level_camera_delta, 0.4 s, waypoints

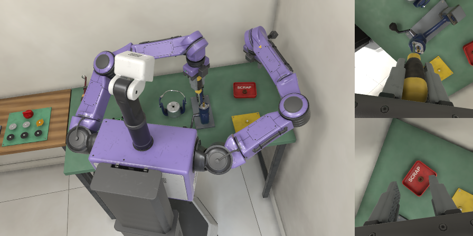R 243 1054 1021, 13 93 34, 67 17 -72, 48. L -13 987 854, 1 100 0, 72 0 69, 30. Base. Camera 1281, -8 82 57, 100 9 0

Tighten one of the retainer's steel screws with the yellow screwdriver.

R500500500 L502503502500621501471 B500500500
